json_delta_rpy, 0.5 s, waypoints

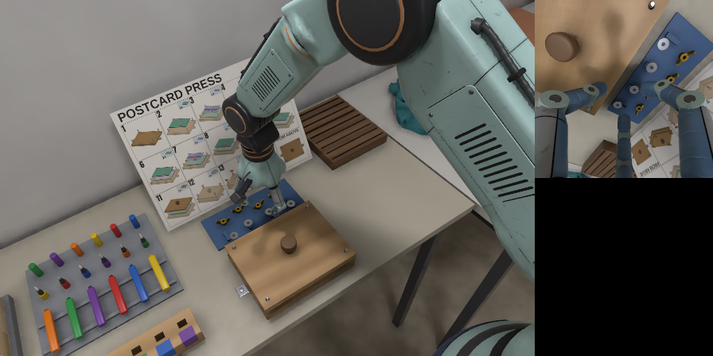R 503 162 891, -1 -2 -100, 99 14 -1, 47, tips 0 -31 147, 27 16 147, -28 17 147. Base. Camera 0 334 1559, 63 -22 -75, -42 -90 -8

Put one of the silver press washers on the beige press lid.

{"arm": {"position": {"x": 70.1, "y": 1.4, "z": -33.7}, "rotation": {"roll": 0.8, "pitch": -0.3, "yaw": 2.8}, "thumb": {"thumb_x": 0.0, "thumb_y": -0.1, "thumb_z": 0.0}, "index": {"index_x": -0.1, "index_y": 0.8, "index_z": -0.1}, "middle": {"middle_x": 0.0, "middle_y": -0.1, "middle_z": 0.0}}}
